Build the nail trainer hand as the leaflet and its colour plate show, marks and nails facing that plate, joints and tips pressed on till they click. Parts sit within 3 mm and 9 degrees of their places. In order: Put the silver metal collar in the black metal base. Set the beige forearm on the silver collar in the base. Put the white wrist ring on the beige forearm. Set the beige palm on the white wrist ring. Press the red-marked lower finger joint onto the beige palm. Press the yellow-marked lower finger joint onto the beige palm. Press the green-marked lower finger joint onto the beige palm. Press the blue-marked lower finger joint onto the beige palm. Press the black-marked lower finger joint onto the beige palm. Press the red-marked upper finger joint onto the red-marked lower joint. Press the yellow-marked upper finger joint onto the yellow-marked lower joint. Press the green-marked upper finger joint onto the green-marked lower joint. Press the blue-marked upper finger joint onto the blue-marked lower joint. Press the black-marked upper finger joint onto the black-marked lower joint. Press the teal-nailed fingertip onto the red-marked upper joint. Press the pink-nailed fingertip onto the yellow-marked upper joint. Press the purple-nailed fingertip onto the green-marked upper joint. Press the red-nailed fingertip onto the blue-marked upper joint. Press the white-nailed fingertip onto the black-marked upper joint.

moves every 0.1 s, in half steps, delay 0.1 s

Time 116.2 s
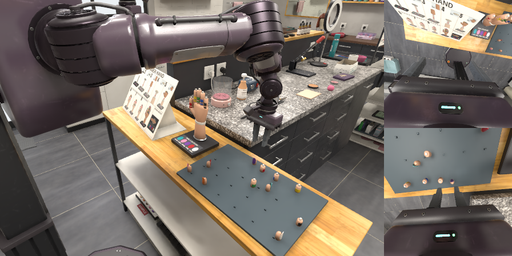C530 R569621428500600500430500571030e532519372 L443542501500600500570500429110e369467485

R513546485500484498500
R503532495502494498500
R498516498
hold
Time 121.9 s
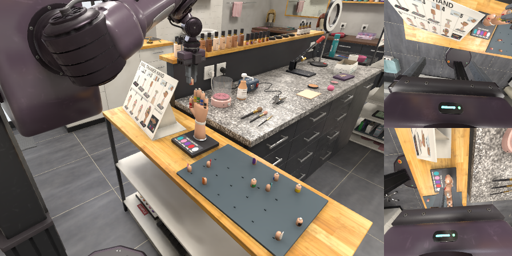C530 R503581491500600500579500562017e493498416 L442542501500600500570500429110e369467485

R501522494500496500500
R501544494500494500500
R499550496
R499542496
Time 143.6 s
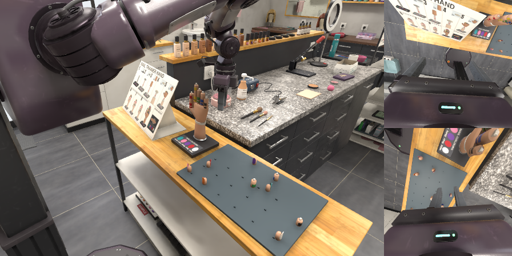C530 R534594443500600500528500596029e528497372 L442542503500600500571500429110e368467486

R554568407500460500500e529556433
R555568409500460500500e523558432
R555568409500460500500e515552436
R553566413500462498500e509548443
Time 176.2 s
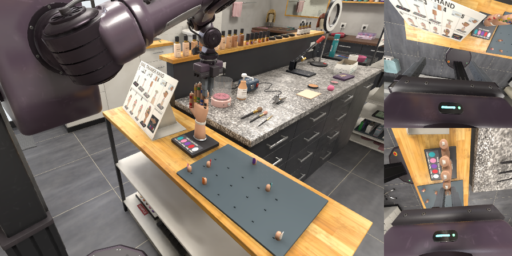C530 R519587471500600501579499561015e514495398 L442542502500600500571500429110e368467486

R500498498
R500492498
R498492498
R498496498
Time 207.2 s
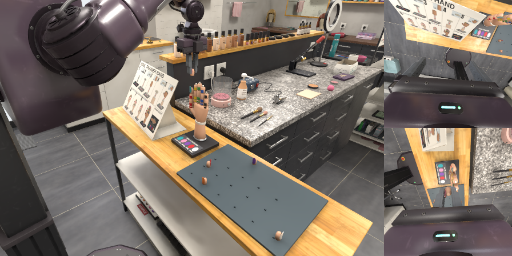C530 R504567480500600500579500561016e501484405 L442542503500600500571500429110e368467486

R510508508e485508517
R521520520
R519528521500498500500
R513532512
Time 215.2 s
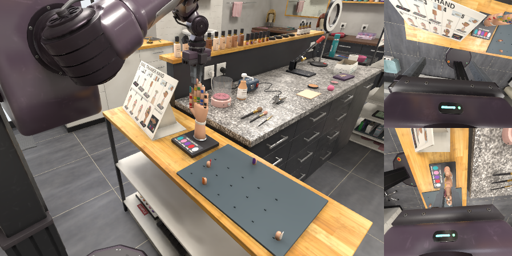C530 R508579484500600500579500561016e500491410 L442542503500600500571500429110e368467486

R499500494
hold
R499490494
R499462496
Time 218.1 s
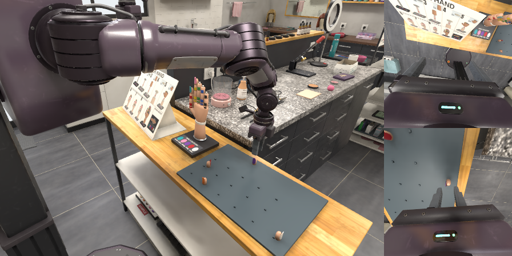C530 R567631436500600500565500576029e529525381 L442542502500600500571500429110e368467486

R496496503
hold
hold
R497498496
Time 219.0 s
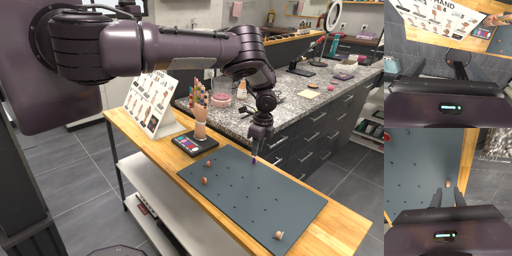C530 R566635436500600500567500575029e527529383 L442542502500600500571500429110e368467486

R498542498
R497530496
R497518496
hold
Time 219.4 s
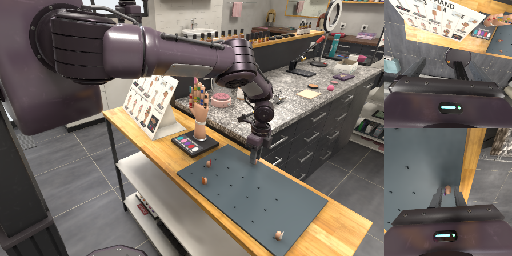C530 R566644436500600500567500574029e525535386 L442542503500600500571500429110e368467486

hold
hold
R498498498500500500471
hold
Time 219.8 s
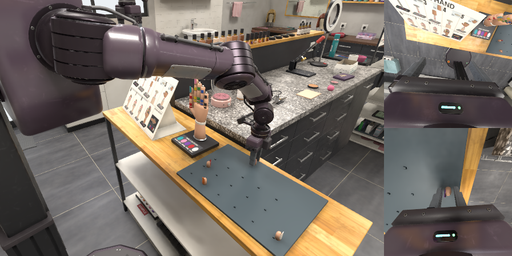C530 R566644436500600500567500574029e525535386 L442542502500600500571500429110e368467486

hold
hold
hold
hold
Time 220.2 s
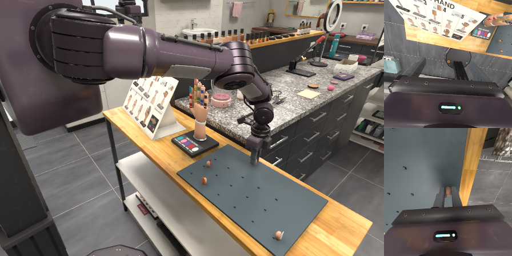C530 R566644436500600500567500574016e525535386 L442542502500600500571500429110e368467486

R497482496
R497448496
R489414504500502500500
R473392516500504500500
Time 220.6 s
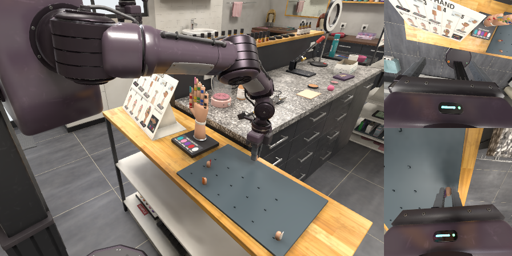C530 R566634437500600500567500574016e528528382 L442542503500600500571500429110e368467486

R453388530500504500500e509434494
R436396546500504500500e496440511
R424408555498506502500
R420412560498508502500
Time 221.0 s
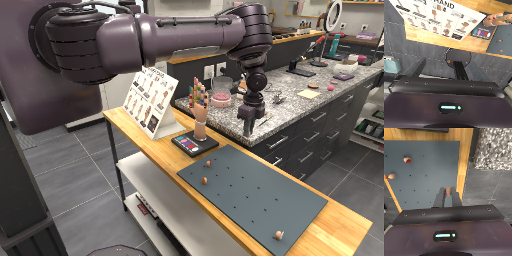C530 R553611447500600501570499571016e529514381 L442542502500600500571500429110e368467486

R421414561498508500500
R422412559500506500500e469448547
R422412557500506500500e458432552
R422412557500508500500e450434553
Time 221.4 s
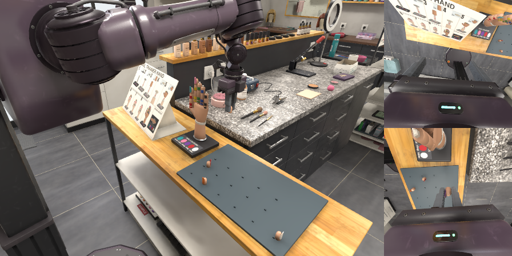C530 R536592461500600500574500567016e523502389 L442542503500600500571500429110e368467486

R422414557500508502500e444442555
R424414557500506502500e436444554
R429420554500506500500e433452551
R438432546500506500500e436462546
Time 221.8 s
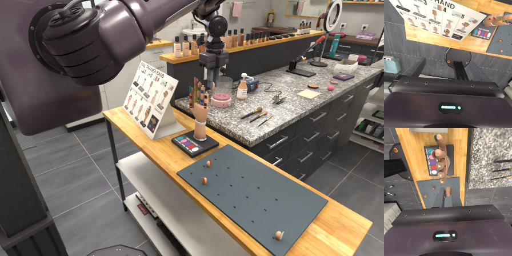C530 R520574474500600500578500563016e510489400 L442542503500600500571500429110e368467486

R452446535500504500500e446476536
R468462521e459488527
R480476512500502502500e471494518
hold
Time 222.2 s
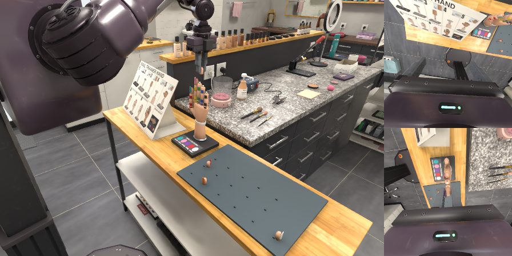C530 R512565480500600500579500561016e501484405 L442542503500600500571500429110e368467486

R499496496
hold
hold
hold
hold
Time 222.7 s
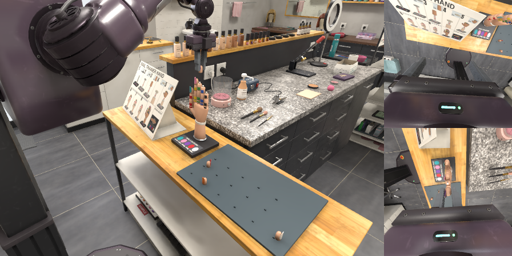C530 R512564480499600500579501561016e501484405 L442542503500600500571500429110e368467486

R499500494
R501502494
R501500494
hold
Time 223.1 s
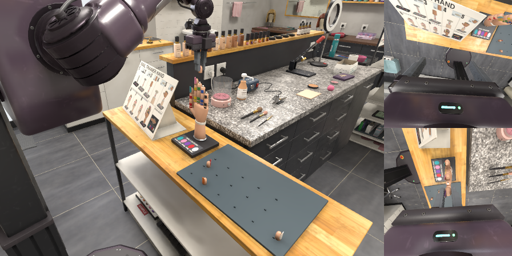C530 R512565480500600500579501561016e501484405 L442542503500600500571500429110e368467486

hold
R499514496
R499530496
R499534494
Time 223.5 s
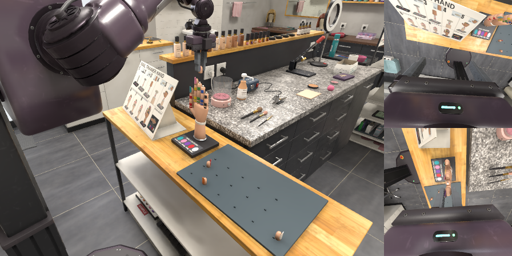C530 R511567480499600500579501561016e502486405 L442542503500600500571500429110e368467486

R499528494
R499520496
R499516496
hold
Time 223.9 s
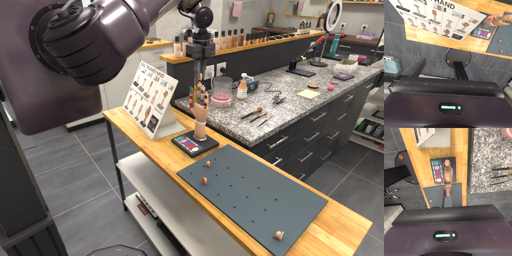C530 R512573480499600500579501561016e503488405 L442542503500600500571500429110e368467486

hold
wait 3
R501498496
hold
hold
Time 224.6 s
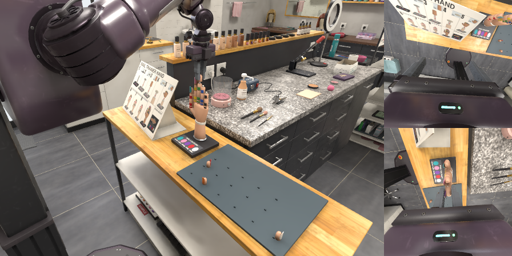C530 R512573480500600500579501561016e504488405 L442542503500600500571500429110e368467486

hold
R499500496
R499504496
R499508494
R499510494
hold
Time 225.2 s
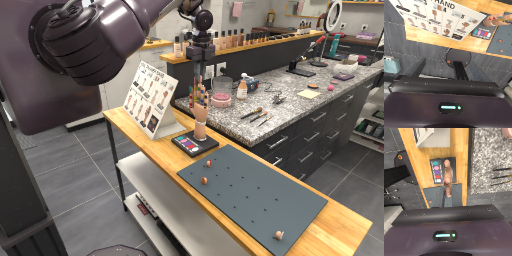C530 R511574480500600500579500561016e504489405 L442542503500600500571500429110e368467486

hold
R501504496
hold
hold
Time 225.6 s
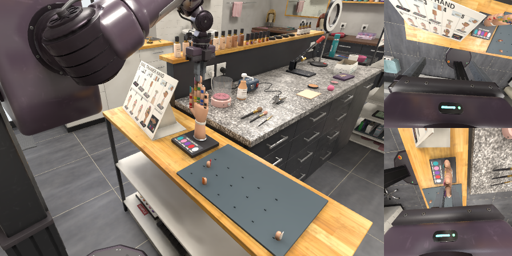C530 R512575480500600500579500561016e504489406 L442542503500600500571500429110e368467486

R499510494
R499514494
R499518494
R501520496500498500500
hold
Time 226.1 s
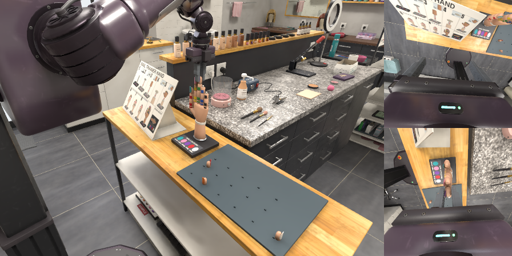C530 R511576480500600500579500561016e504490406 L442542502500600500571500429110e368467486

hold
R499512494
hold
hold
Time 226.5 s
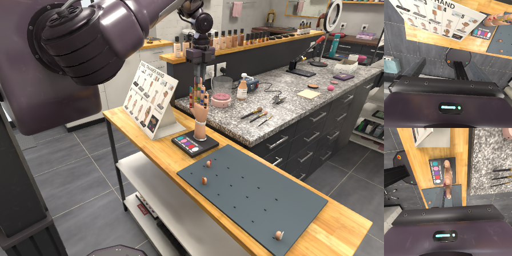C530 R512576480500600501579500562016e504490406 L442542503500600500571500429110e368467486

R501506494498500500513
R501500494
hold
R499498496
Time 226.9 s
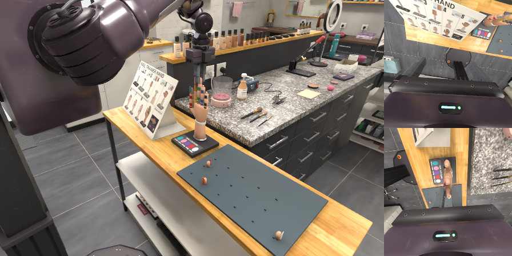C530 R512576480500600500579500562023e504490406 L442543503500600500571500429110e368467486

hold
R497492495
R499466494
R500444492502502500500
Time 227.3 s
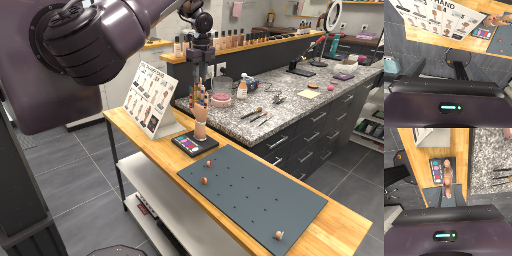C530 R512575480500600500579500562029e504488405 L442542503500600500570500429110e368467486

R504462471502508500500
R509498445500514500500
R515540425498520500500e551506451
R517572417500524500500e560524445
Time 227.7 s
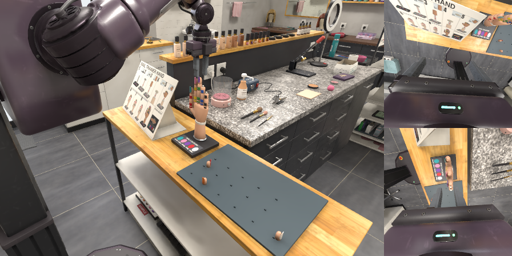C530 R513570473500600500583499556029e511486396 L442542503500600500571500429110e368467486

R515586415500524500500e560538445
R513586416500522502500e552542446
R513584416500522500500e548544445
R513584416500524500500e540544449
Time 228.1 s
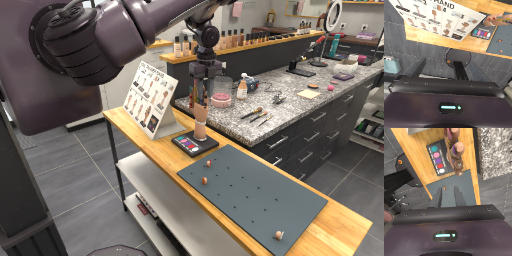C530 R516589454500600500592500540029e523494382 L442542503500600500571500429110e368467486

R513586416500524500500e534542450
R512588420500522500500e529546455
R510592432500518500500e522550469
R509596447500514500500e514552487
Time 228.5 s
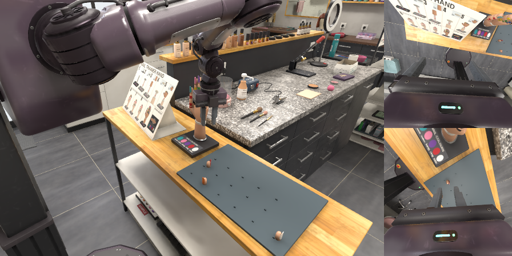C530 R519609437500600500597500523029e530504372 L442542502500600500571500429110e368467486

R504588469500508500500e510556498
R501574487500504500500e508562500
R499554496
R497536496
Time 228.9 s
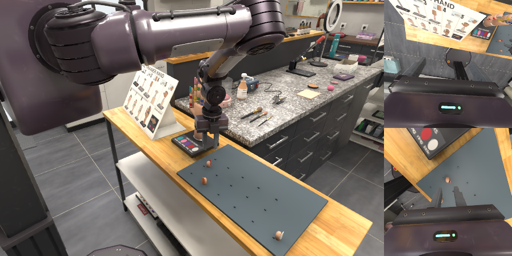C530 R521627431500600500598500517029e532516372 L442542503500600500571500429110e368467486

R498518498
hold
hold
hold
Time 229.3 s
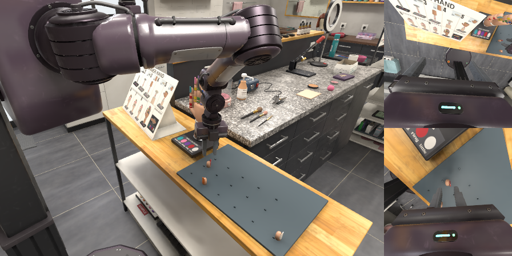C530 R520631431500600500598500518029e531517372 L442542502500600500571500429110e368467486

hold
hold
hold
R498498500
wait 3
R498522500500506500500e499524504 Le506502501
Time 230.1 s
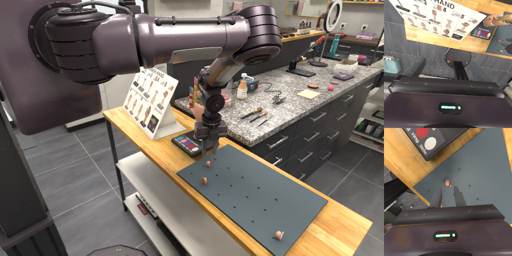C530 R520631432500600500598500518029e531517373 L442542503500600500571500429110e368467486

R498542502500510500500e497548507
R498550500e496546509
R500544498e494530511
R497536496e494522511
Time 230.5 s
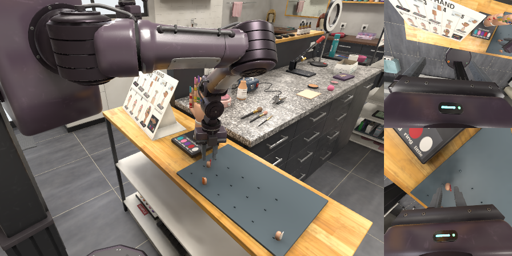C530 R520640432500600500599500513029e531526374 L442542503500600500571500429110e368467486

R498524498e495514513
R500512498e497512505
Re498504502
hold
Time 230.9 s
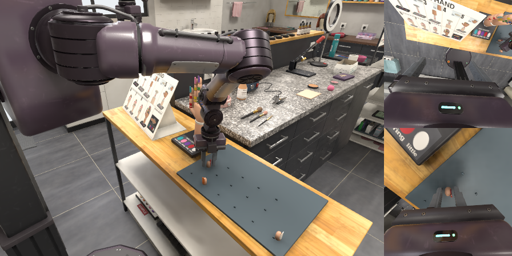C530 R520644432500600500599500513029e530528375 L442542503500600500571500429110e368467486

hold
R498498498500500500471
hold
hold
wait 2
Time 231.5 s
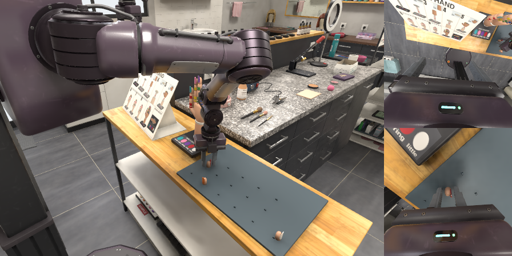C530 R520644432500600500599500513024e530528375 L442542503500600500571500429110e368467486

hold
R500494498
R500466498
R500432500502496500500
